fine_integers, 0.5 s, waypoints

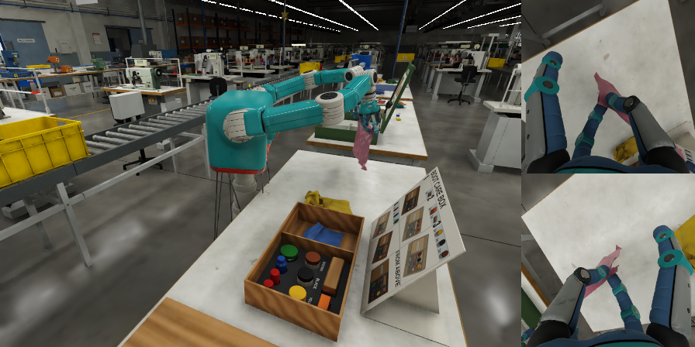R 572 -31 284, 25 1 -97, -97 -1 -25, 0, tips 0 -7 124, 75 0 122, 0 7 124, -76 0 122. L 572 199 280, 26 1 -96, 96 1 26, 0, tips 0 5 124, 75 0 122, 0 -9 124, -75 0 122. Base. Camera 220 -1206 616, -10 90 -43, 99 11 -1
57151,-3061,28424,-20866,20717,-2576,37,0,-671,12386,7466,0,12170,0,706,12396,-7568,0,12176,57166,19851,28049,20695,20951,2898,41,0,465,12399,7527,0,12173,0,-916,12394,-7536,0,12153,0,0,0

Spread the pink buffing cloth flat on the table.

56330,-3026,24922,-20910,20729,-2693,0,0,745,11551,7475,0,12162,0,-1183,11229,-7533,0,12191,56407,19773,24528,20662,20915,2825,0,0,-930,11528,7536,0,12166,0,1084,11221,-7541,0,12147,4,0,0
